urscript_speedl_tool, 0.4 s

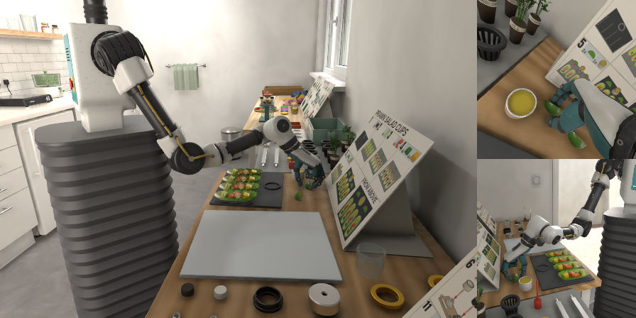R 227 419 970, 0 100 0, 99 0 -15, 32, tips 15 23 125, 24 70 125, 6 70 125, -10 40 66, -21 39 60. Base. Camera 434, -1 32 95, 100 2 0

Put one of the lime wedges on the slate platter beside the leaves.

speedl(in_tool([0.000, 0.000, 0.000, 0.00, 0.00, 0.00]), a=5)
rq_move(208)
set_thumb([0.000, 0.021, 0.000])
set_index([0.000, -0.020, 0.000])
set_middle([0.000, -0.023, 0.000])
set_ring([0.000, 0.000, 0.000])
set_little([0.000, 0.000, 0.000])
set_base([0.000, 0.000, 0.000])
